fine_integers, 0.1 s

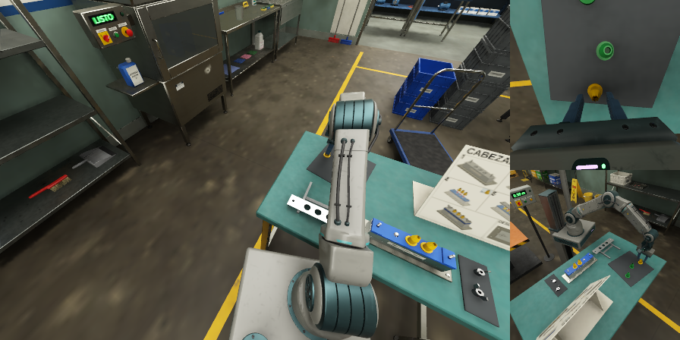R 699 -87 51, 0 0 -100, -94 34 0, 42. Base. Camera -1 163 688, 62 11 -78, 17 -98 0
69894,-8703,5079,-18093,25668,35,4212,0,0,0

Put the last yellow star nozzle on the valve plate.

69815,-8730,3050,-18081,25661,21,4212,-2,-2,-3
